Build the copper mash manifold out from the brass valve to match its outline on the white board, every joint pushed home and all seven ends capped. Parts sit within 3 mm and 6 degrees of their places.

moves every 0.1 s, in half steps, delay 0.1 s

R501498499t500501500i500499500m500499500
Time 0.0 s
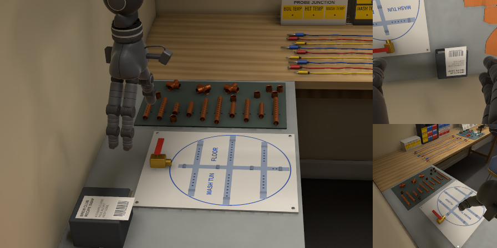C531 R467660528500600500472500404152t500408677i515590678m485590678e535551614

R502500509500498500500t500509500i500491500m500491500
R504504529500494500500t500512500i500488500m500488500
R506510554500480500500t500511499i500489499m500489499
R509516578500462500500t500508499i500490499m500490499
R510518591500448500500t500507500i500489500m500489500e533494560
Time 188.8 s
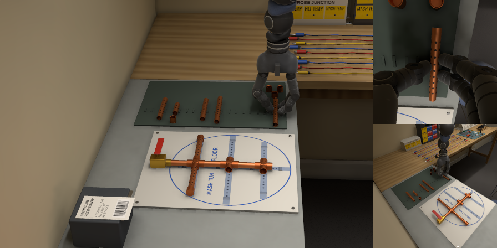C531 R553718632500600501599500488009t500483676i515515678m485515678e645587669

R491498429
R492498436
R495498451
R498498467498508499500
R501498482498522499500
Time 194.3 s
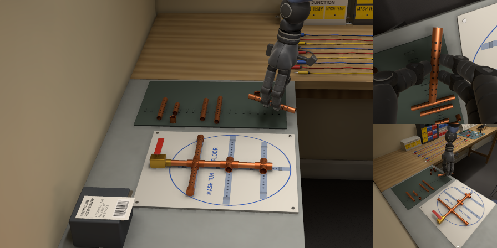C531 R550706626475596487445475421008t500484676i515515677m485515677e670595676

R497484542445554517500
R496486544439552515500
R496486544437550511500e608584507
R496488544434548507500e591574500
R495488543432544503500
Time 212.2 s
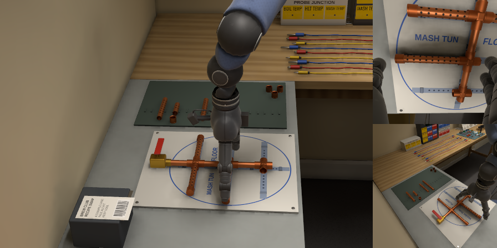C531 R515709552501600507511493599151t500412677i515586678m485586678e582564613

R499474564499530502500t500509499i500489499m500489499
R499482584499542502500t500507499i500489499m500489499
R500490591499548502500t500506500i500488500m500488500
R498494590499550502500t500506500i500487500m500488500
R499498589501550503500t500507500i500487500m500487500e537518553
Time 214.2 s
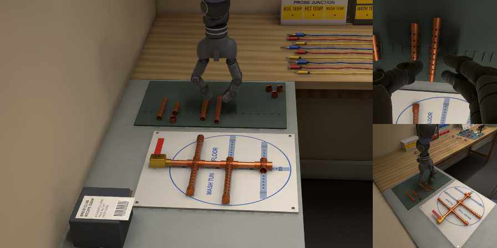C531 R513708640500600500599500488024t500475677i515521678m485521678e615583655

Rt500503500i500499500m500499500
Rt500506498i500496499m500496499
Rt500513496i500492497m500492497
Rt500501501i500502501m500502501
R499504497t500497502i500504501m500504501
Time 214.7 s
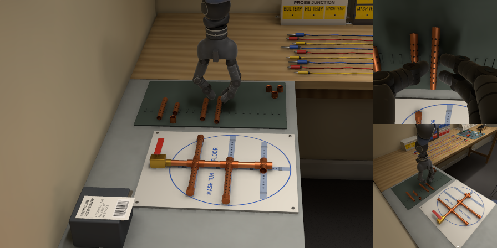C531 R513709641500600500599500487007t500485674i515514676m485514676e615583655

R499514497500498500500
R499526497
R499532497502498501500
R501530498
R502520496
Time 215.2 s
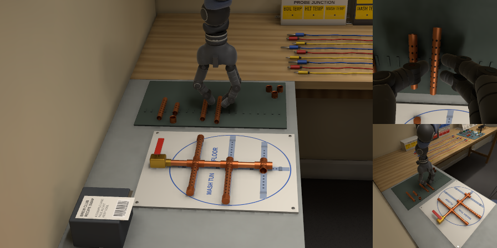C531 R513716641500600500599500489018t500479677i515520678m485520678e614587656

R501510498
hold
hold
hold
Rt500505500i500495500m500495500
hold
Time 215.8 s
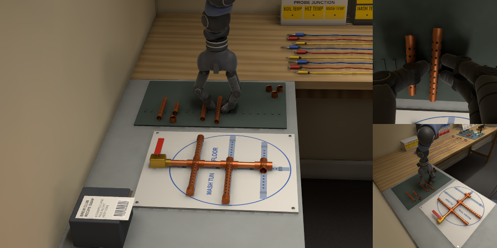C531 R513718641500600501599500489016t500480677i515519678m485519678e613588656

Rt500505500
Rt500505500i500495500m500495500
Rt500502499i500499499m500499499
Ri500499499m500499499
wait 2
R500496491
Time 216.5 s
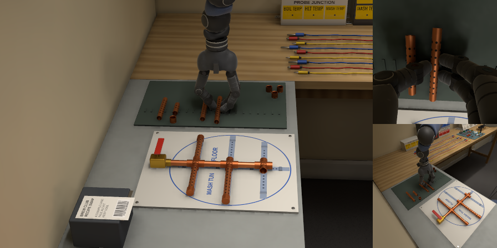C531 R513718641500600500599500489010t500484677i515516678m485516678e613588656

R499496481
R496496466
R494498449
R493498434e475502486
R492498427e473498483
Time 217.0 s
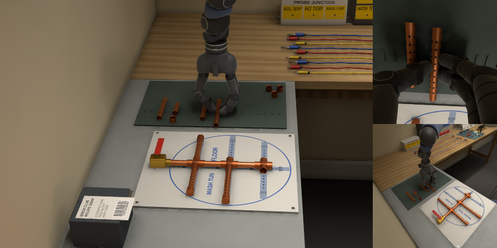C531 R512717633500600501599500489009t500484676i515515678m485516678e610588654

R491496433
R494498449
R497498469500508500500
R500498484500522500500
R503498495499540502500
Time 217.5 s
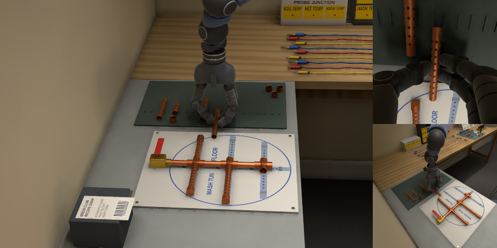C531 R510717621500600501599500485009t500484676i515515678m485516678e606588652

R504498497499558502500
R505498498500570500500e503522511
R503498499500576500500
R503498499500576500500
R503498499498576499500
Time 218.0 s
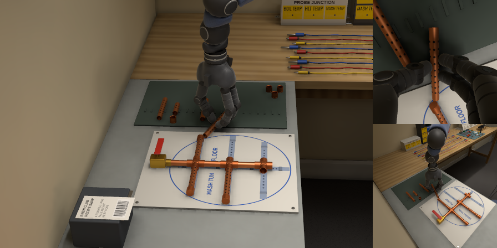C531 R511717621499600501570501429009t500484676i515515677m485516678e608593655

R504498497498576499500e500526509
R502498496501576498500
R502498496501574498500
R500498496500572500500e499520506
R499498497500562500500e496494495
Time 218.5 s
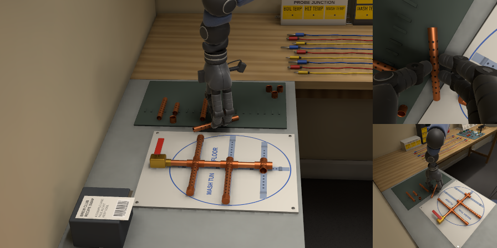C531 R512717621500600500510500401009t500484676i515515677m485516678e609599658

R497498496500544500500e492482489
R499498497502524501500
hold
R501498498500502500500
hold
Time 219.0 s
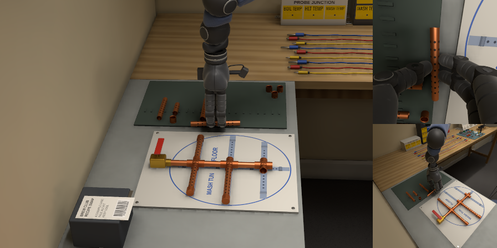C531 R511717621500600500489500401009t500484676i515515677m485516678e609596656

hold
R501500494507498499500t500500501m500499500
R501500494514496499500t500501500m500501500
R500502491522494498500t500498500i500502500m500502500
R500502491524494497500t500497499i500503500m500503500
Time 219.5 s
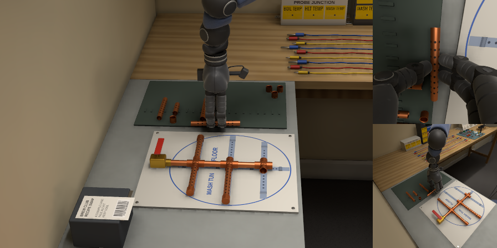C531 R511718620500600506490506401009t500484677i515515677m485517678e605594653

R500504491523494496500e459480463
R500502496515496497500t500499500m500501500e468476466
R502502496e480478475
R502502496t500499500e490484485
R501500498502500501500t500499500
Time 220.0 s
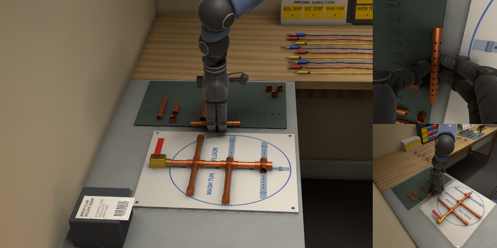C531 R511719620502598520494520402014t500481676i515518677m485518677e598587646

hold
Rm500501501
hold
Rt500503500i500498501m500498501
Rt500504501i500497501m500497501
Ri500496501m500496501
Rt500502499i500499499m500499499
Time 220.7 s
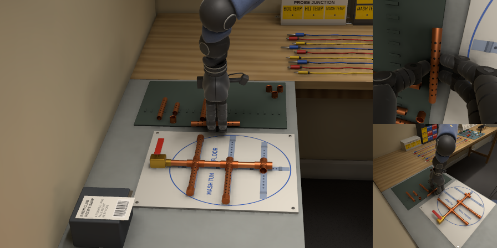C531 R511719619501598520494520402012t500482677i515516678m485516678e598587645

Rt500509495i500494497m500494497
Rt500516492i500489495m500489495
Rt500517492i500487495m500487495
hold
Ri500487495
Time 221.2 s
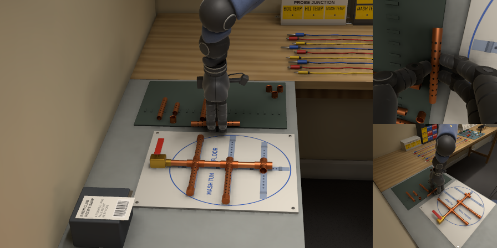C531 R511719619501598520494520402009t500484675i515515677m485515677e598587645

hold
hold
R501490498
R501478498
R505460503498504504500
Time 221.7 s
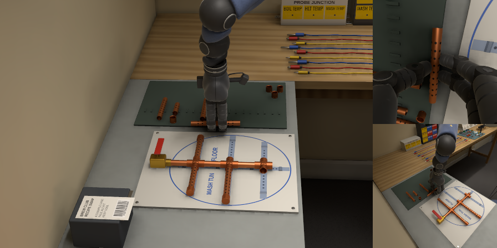C531 R511717620501598520494520402009t500484675i515515677m485515677e599586645

R513448509493510508500e543478521
R524452518484524516500e580482546
R531464522477538526500e611506572
R535474528470546529500e632536588
R534480530467546527500e639552588
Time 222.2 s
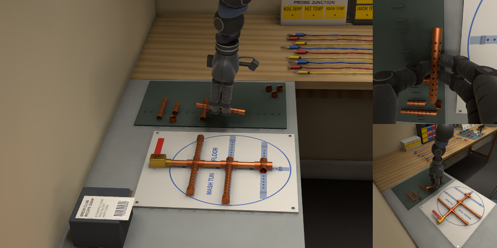C531 R517708624488599507468502405008t500484675i515515677m485515677e621584659

R535484528463546525500e640566582
R535484528460548523500e640574573
R536484529456548521500e643580563
R538486530451548519500e646586553
R540488531447548517500e649588544
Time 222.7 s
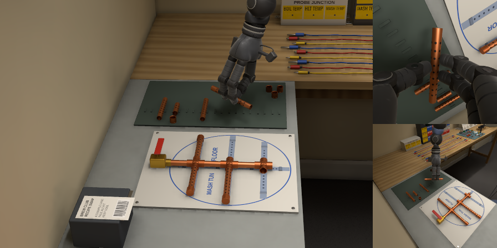C531 R525704632466592481435463433008t500484675i515515677m485515677e658601676

R542488535442548514500e651592533
R543488538437548511500e648592522
R543490538433546509500e636594511
R543490538431544505500e629586503
R544492536428538502500e609580494
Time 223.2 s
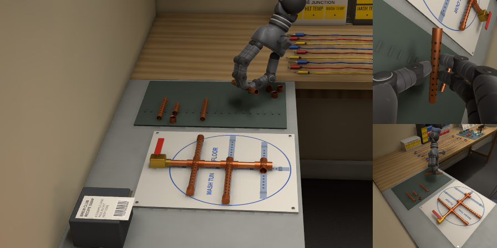C531 R536701641445570454423436494008t500484675i515515677m485515677e693623681

R544492536426534498500e598576492
R541490537424530497500e584568489
R541492537422526493500e569562488
R541492534424520492500e555556487
R538494530428514490500
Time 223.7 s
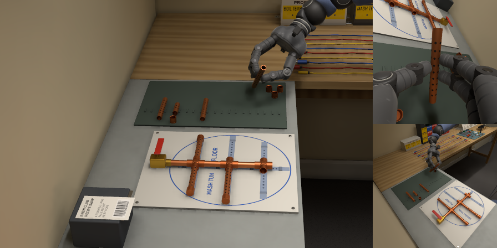C531 R546698650434535434426457552008t500484675i515515677m485515677e714638678

R536496529432510490500
R533494527437506490500
R532494525443504491500
R529494523458502493500
R526494519474500497500
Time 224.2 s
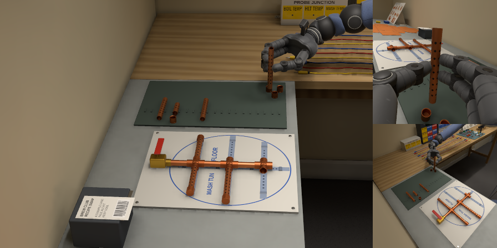C531 R556695659431505427427498569008t500484675i515515677m485515677e721649676

R515494510
R506496501
hold
hold
hold
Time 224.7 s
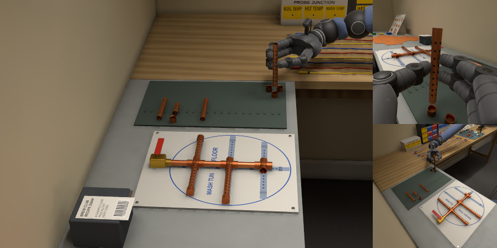C531 R557695660432502427427500568008t500484675i515515677m485515677e722651675

R499508497
R499520497
R499520497
R501512498
R501506498
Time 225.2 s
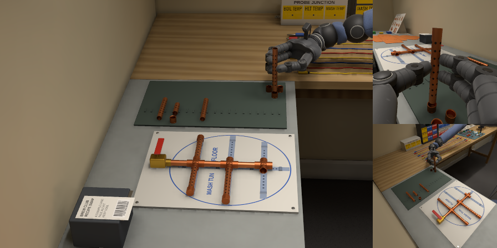C531 R557699660432502427427500568008t500484675i515515677m485515677e721652675

hold
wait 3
R502498496500498500500t500515494i500487495m500487495
R502500496
hold
R499500497
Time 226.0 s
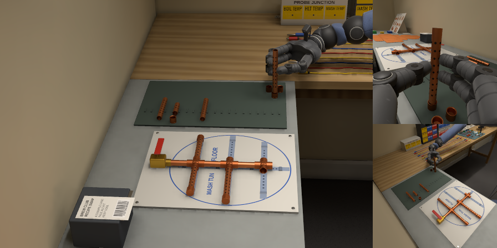C531 R557700660432502426426500568008t500484676i515515677m485515677e720652675

R499500497
R500500496
hold
hold
hold
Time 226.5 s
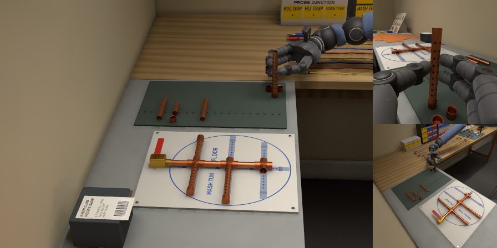C531 R557701659432502426426500568008t500484676i515515677m485515677e720653675

R499500497
R499502497
hold
R501502498
hold
hold
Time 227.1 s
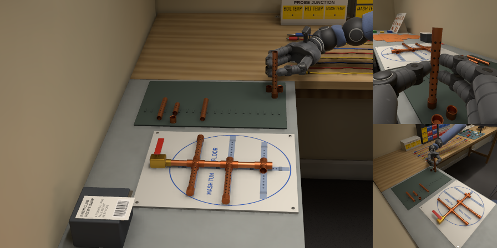C531 R557701659432502426426500568008t500484676i515515677m485515677e720653675

R501496498
R501490498
R502482496e502490501
R500472496501500498500
R494464485504500497500
R486462472508500498500
